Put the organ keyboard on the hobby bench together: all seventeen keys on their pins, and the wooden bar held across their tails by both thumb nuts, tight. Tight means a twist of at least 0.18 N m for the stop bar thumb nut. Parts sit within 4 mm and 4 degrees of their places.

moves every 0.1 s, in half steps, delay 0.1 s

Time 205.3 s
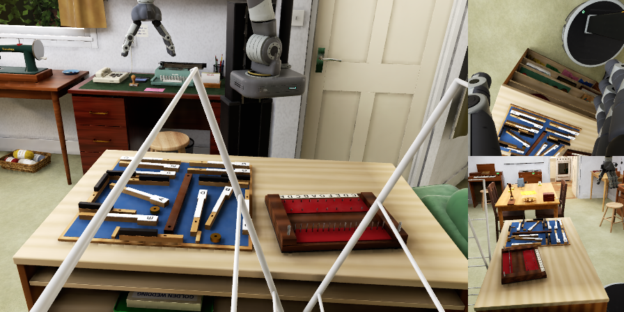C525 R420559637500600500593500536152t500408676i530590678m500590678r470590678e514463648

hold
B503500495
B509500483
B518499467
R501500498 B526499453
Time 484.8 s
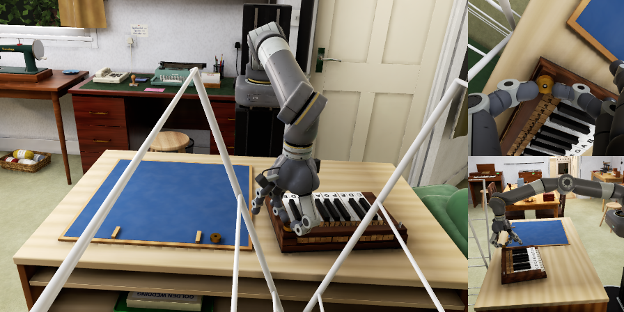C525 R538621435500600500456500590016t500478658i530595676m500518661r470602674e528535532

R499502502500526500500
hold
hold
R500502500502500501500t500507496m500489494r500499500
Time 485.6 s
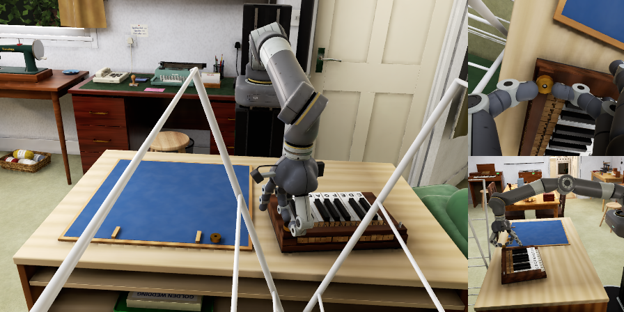C525 R538621435500600500473500596017t500477658i530595676m500518661r470601674e529535532

Ri500508496m500506500r500506496
Rt500499500i500519490m500504500r500511493
Ri500520488r500512492
Ri500518488r500513491
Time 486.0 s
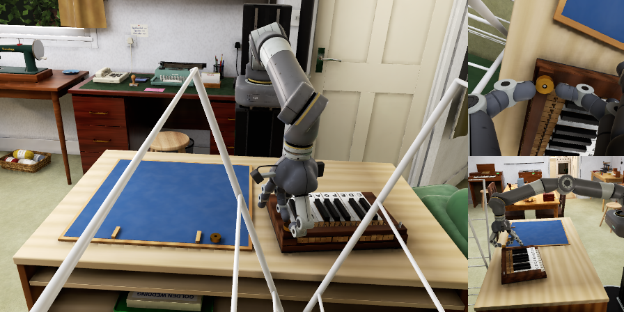C525 R538621435500600500473500596025t500474658i530608670m500523661r470608670e529535532

Ri500512491r500512491
R500500500500498500500i500508493m500500499r500510491
R499500502500488500500i500504496
R499500502500472500500r500504496
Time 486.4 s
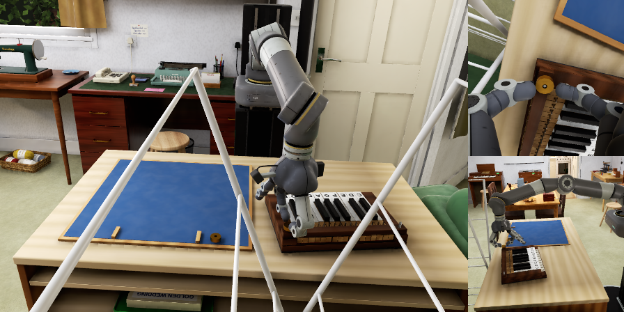C525 R538621435500600500471500596025t500475658i530622659m500523660r470621661e529535532

R498498499500446500500i500502498r500503497
R499500497500422500500r500503497
R500500500500410500500e487504501
R500500500500406500500r500506495
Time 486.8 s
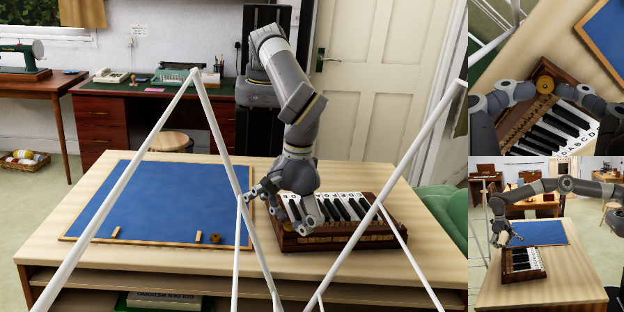C525 R538621435500600500430500572025t500475658i530624657m500523660r470618663e528535532

R498498499500406500500r500507494
R501500498500406500500r500507493
R500500500500408500500r500503497
R498500499501414498500r500502498
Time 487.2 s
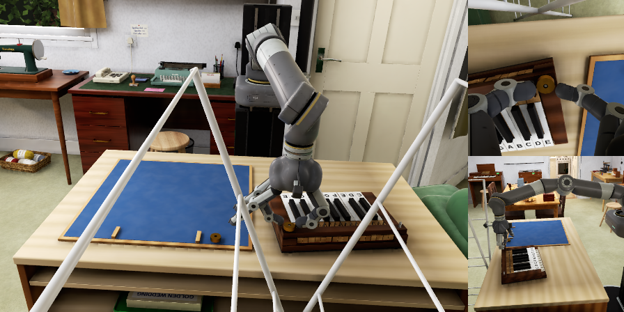C525 R538621435499600500400499507025t500475658i530624657m500523660r470623659e527536531

R500498500501436498500
R502500501500462500500r500504496
R500500500500484500500
hold
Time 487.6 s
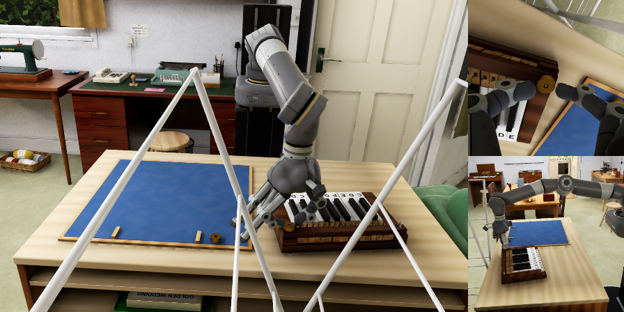C525 R538621435500600500406500465025t500475658i530624657m500523660r470622659e526536531

Rr500504496
hold
Rt500504500m500496500r500503497
Rt500505500m500495500
Rt500505500
